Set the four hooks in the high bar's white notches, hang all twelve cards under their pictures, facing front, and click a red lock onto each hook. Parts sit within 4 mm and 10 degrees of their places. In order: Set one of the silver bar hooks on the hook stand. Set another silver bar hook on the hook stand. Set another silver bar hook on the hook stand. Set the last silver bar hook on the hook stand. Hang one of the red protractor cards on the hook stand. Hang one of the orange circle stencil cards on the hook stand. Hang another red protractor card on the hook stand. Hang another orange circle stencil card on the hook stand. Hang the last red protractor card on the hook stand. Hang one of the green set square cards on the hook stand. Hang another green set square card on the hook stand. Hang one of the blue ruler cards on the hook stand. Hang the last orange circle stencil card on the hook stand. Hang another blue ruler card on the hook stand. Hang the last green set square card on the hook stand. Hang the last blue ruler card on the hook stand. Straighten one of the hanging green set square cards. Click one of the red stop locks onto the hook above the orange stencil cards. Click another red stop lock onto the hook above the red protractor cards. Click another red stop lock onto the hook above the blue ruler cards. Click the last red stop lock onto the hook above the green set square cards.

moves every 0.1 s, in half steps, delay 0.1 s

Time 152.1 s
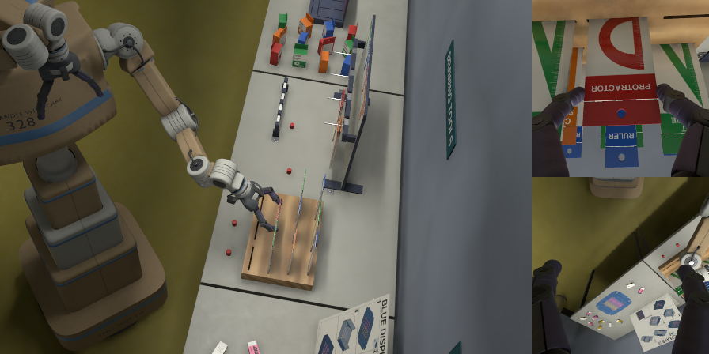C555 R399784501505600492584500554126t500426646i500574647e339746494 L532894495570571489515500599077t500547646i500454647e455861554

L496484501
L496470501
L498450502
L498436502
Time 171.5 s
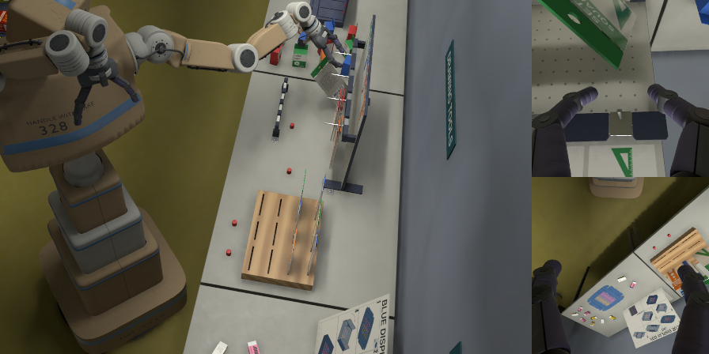C555 R421784498505600492584500555126t500426646i500574647e361746490 L589871643570570489516500599053t500538646i500468646e499837601

L512494498t500497500i500503501
L502494498t500497501i500502502
Lt500498501i500501502
Li500503501
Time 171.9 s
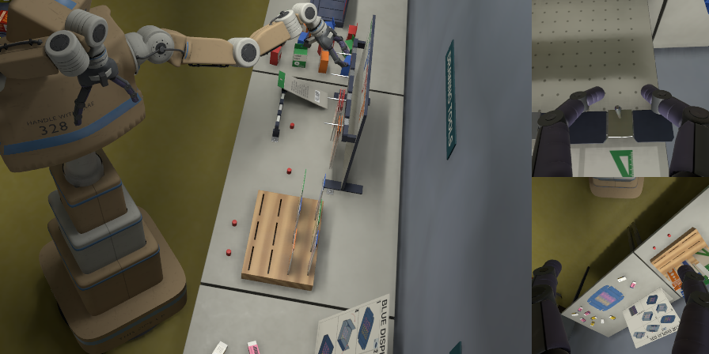C555 R421784498505600492584500555126t500426646i500574647e361746490 L593871643570570489516500599040t500531646i500474646e500833604

Lt500495500i500505500
Lt500495500i500505500
Li500505500
Lt500496500i500505500
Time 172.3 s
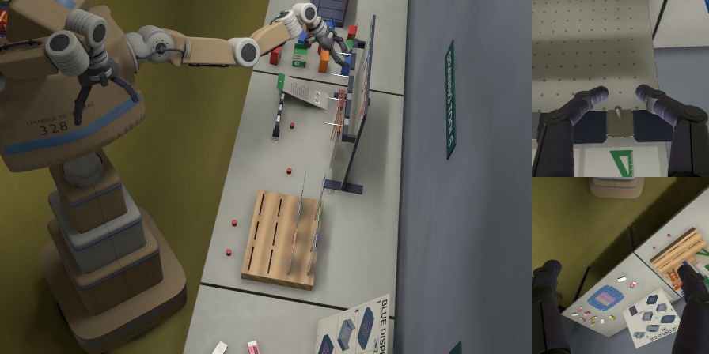C555 R421784498505600492584500555126t500426646i500574647e361746490 L593871643570570489515500599028t500525646i500480647e500833604

Lt500496500i500505500
Lt500496500i500505500
Lt500496500i500505500
Lt500496500i500505500
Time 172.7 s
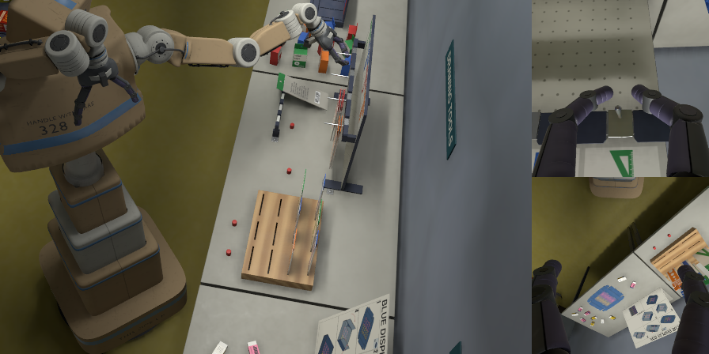C555 R421784498505600492584500555126t500426646i500574647e361746490 L593871643571570489515500599018t500520646i500485647e500833604

Lt500496500i500505500
Lt500496500i500505500
Lt500496500i500505500
Lt500496500i500505500
